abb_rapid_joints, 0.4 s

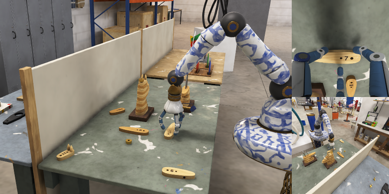R joints -9 38 -9 108 9 35 -64, 507 13 33, 0 0 -100, 53 85 -1, 72, tips 0 -44 146, 39 22 146, -39 22 147. Torso joints 576. Base. Camera 310 1185 627, 26 -90 -35, -96 -28 3
MoveAbsJ [-8.6,38.1,-8.6,107.8,8.9,35.1,-63.8], vmax, fine, tool0;
g_MoveTo 72.4;
Set_thumb [0.0,-43.5,146.4];
Set_index [38.8,22.1,146.3];
Set_middle [-38.6,21.9,146.8];
Set_torso [576.0];
Set_base [0.0,0.0,0.0];

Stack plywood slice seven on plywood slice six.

MoveAbsJ [-8.1,39.8,-8.1,107.8,9.2,33.1,-64.1], vmax, fine, tool0;
g_MoveTo 69.5;
Set_thumb [0.0,-43.2,146.3];
Set_index [37.0,21.4,146.3];
Set_middle [-37.4,21.3,146.4];
